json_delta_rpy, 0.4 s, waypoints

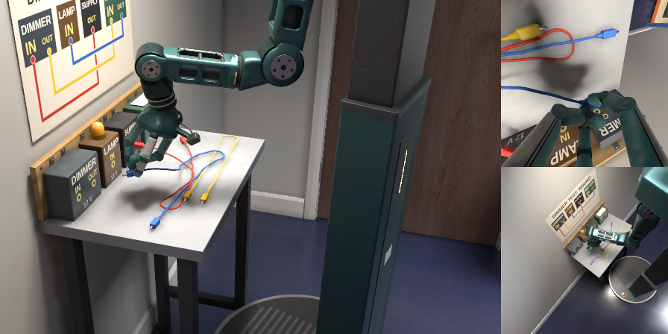R 341 223 76, 21 40 -89, 39 80 46, 17, tips 0 23 124, 12 7 149, -11 6 149. Base. Camera -400 1049 672, 43 -77 -47, -87 -50 3

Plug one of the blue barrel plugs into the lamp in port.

{"arm": {"position": {"x": 21.5, "y": -27.5, "z": -0.6}, "rotation": {"roll": 0.4, "pitch": 0.7, "yaw": -25.8}, "grip": 0.01, "thumb": {"thumb_x": 0.0, "thumb_y": -0.1, "thumb_z": 0.0}, "index": {"index_x": -16.7, "index_y": -9.8, "index_z": -10.9}, "middle": {"middle_x": 16.5, "middle_y": -9.7, "middle_z": -11.0}}}
